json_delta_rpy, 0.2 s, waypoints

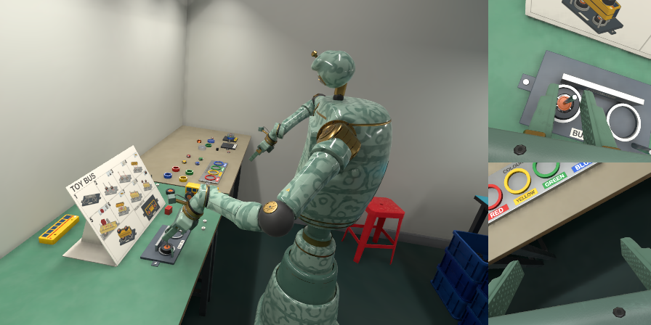R 362 -430 145, 53 -14 -84, -23 -97 1, 110. L 548 329 82, 59 9 -80, 16 -99 1, 26. Base. Camera 201 1131 720, 13 -92 -37, -98 -19 12

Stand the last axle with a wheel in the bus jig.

{"right": {"position": {"x": 2.2, "y": 1.0, "z": -0.2}}, "left": {"position": {"x": -0.2, "y": -0.1, "z": 2.9}, "rotation": {"roll": 0.1, "pitch": -0.2, "yaw": 0.0}}}
